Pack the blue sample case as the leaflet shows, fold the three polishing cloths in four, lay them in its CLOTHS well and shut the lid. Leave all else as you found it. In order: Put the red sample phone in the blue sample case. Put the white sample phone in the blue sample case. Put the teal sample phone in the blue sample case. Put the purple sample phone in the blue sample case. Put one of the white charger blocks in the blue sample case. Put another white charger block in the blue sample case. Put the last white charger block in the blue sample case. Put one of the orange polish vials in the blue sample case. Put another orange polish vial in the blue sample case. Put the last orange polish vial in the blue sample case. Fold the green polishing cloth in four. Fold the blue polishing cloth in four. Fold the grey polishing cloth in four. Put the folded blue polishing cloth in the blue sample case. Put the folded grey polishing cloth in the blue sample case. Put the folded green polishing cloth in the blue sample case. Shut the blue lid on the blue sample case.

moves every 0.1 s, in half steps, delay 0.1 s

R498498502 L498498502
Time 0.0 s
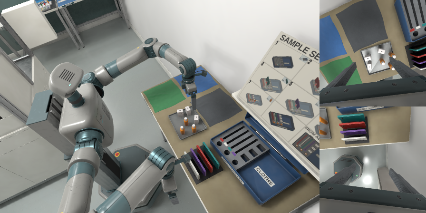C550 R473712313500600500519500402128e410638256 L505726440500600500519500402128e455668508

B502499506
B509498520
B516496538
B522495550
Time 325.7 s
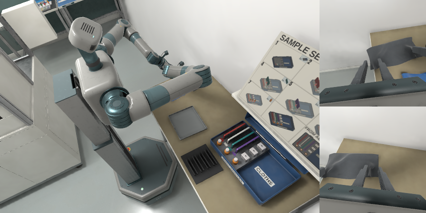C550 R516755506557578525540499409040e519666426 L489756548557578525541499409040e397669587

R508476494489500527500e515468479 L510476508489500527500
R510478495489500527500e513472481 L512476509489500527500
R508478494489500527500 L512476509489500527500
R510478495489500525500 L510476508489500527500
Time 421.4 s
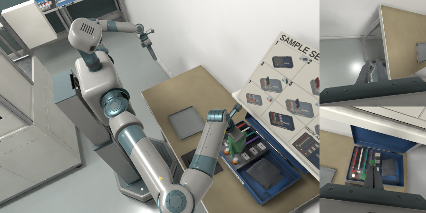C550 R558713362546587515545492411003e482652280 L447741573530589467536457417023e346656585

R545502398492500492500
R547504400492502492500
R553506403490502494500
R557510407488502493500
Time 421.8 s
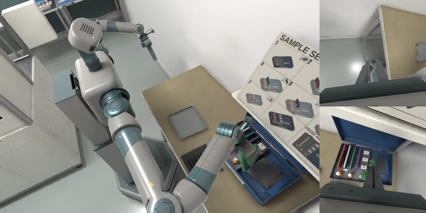C550 R567714345550586512545487412003e474653276 L447741573530589467536457417023e346656585

R561512407484500493500
R563514407484500491500
R563514409484500491500
R563516411484502491500
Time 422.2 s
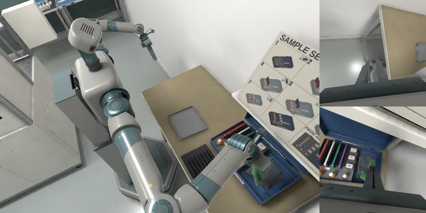C550 R577716329553585506544478413003e473653276 L447741573530590467536457417023e346656585

R558516421486502491500
R551516433486500493500
R541512448490500494500
R530508461492500496500
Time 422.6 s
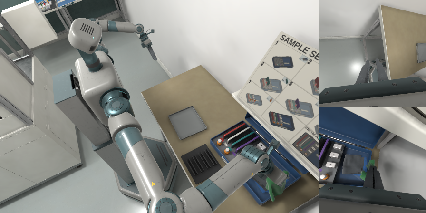C550 R588719315556583499543470415003e475653277 L447741573530590467536457417023e346656585

R515504477
hold
hold
hold
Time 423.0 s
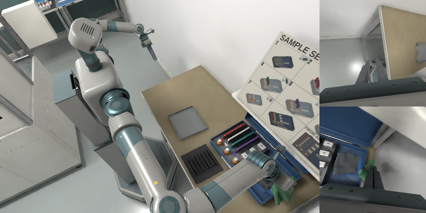C550 R592721310558582496543466416003e477653277 L447741573530590467536457417023e346656584

hold
hold
hold
R498498502
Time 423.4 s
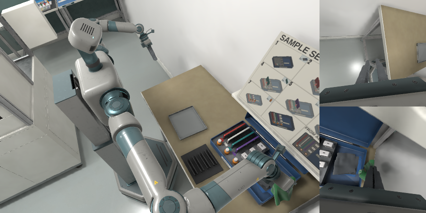C550 R592721310558582496542466416003e477653277 L447741573530590467536457417023e346656585

hold
hold
hold
hold
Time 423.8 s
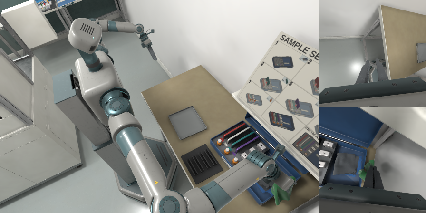C550 R592721311558582496542466416003e477653277 L447741573530590467536457417023e346656584

R498502502
R498506504
R498514506
R498520508
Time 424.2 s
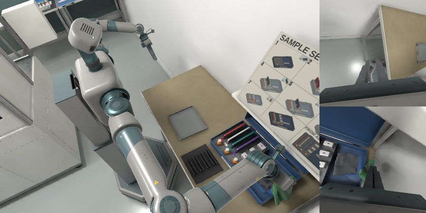C550 R592722311558582496542466416003e477653277 L447741573530590467536457417023e346656585

R497526514
R497530520
R497528526
R496526530
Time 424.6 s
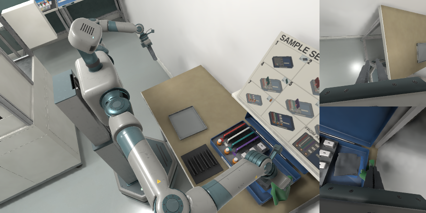C550 R592726314558582496543466416003e478654278 L447741573530590467536457417023e346656585

R494522534502500500500
R492520538
R492516540504500502500
R492514540504500502500
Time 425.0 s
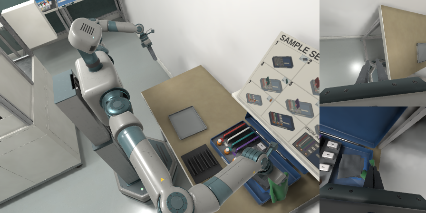C550 R591731320558582497543467416003e481655280 L447741573530590467536457417023e346656585

R492514538504500502500
R490516538
R490518538
R490520536
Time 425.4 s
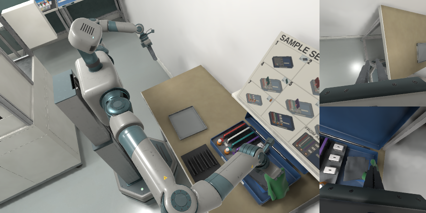C550 R590733326557582498543469415003e483655281 L447741573530590467536457417023e346656585

R490518532
R491516528
R493512524
R495508516
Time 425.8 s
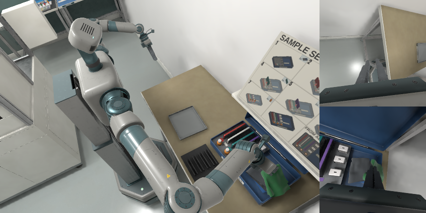C550 R589737332557582498543469415003e486656283 L447741573530590467536457417023e346656585

R495502510
hold
R498498500
hold
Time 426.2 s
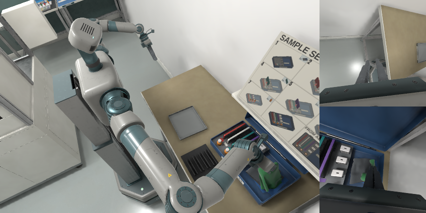C550 R588738334556583499543469415003e487657283 L447741573530590467536457417023e346656585

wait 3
R498498498
hold
hold
R498500502
R498502506
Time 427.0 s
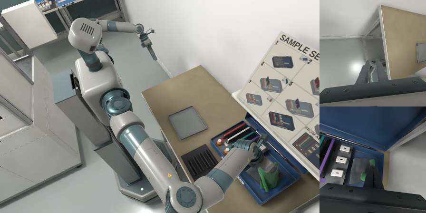C550 R588738333556583499543469415003e487657283 L447741573530590467536457417023e346656585

R497508512
R495512516
R495516520
R493518524
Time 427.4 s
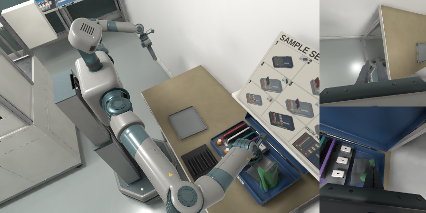C550 R588739335556582499543469415003e488657284 L447741573530590467536457417023e346656585

R493520526
R493520526
R495520526
R495520524
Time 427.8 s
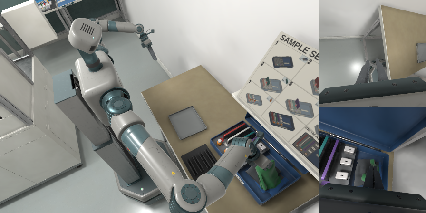C550 R587743339556583499543469415003e490659286 L447741573530590467536457417023e346656585

R495520522
R493518520
R495514514
R495510510
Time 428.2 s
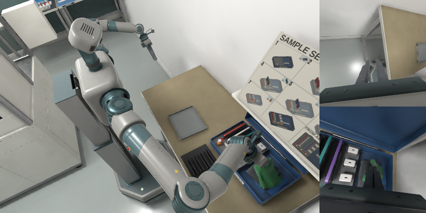C550 R587746343556583499543469415003e492660288 L447741573530590467536457417023e346656585

hold
hold
hold
hold
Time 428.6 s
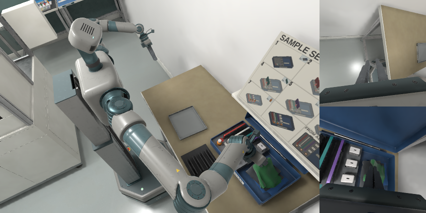C550 R586748345556583499543469415003e493661288 L447741573530590467536457417023e346656585

R498500500
R500504502500498500500
R500508502500496500500
R500510504500494500500
R500512504500494500500e506498504
R502514504500492500500e506498504
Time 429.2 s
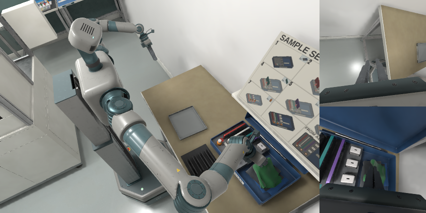C550 R586749345556583500545469416003e493661289 L447741573530590467536457417023e346656584

R504516504500492498500e506500504
R504516504500492498500
R506512504500492500500
R504510504500494500500
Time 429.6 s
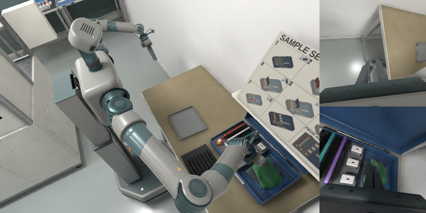C550 R587752346557582502548469418003e494661289 L447741573530590467536457417023e346656585

R504508504500494500500
hold
R500502500
hold
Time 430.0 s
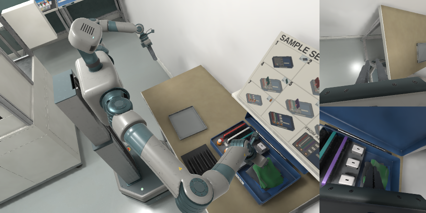C550 R588754347556582504551469420003e495662290 L447741573530590467536457417023e346656584

hold
hold
R500502500500502500500
R502506502500504500500
R504508502500506500500
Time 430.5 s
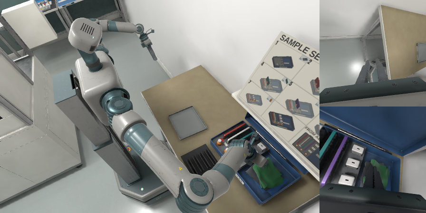C550 R588755347556582504551469420003e496662290 L447741573530590467536457417023e346656584

R502506502500506500510
R500504500
R498502500500502500522
R496502502
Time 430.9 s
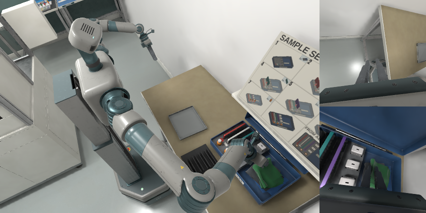C550 R589756347556583502549469418024e497663291 L447741573530590467536457417023e346656584

R496500504500500500504
R494500508500502500500
R494498510500504500500
R491496514
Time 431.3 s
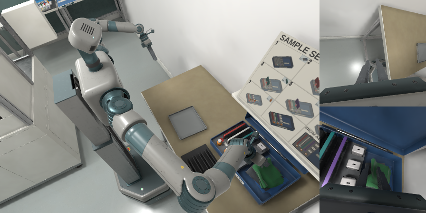C550 R588756348556583502548469418029e497663292 L447741573530590467536457417023e346656584

R491492514500506500500
R489486515500506500500
R489482515500506498500
R489476511500506498500
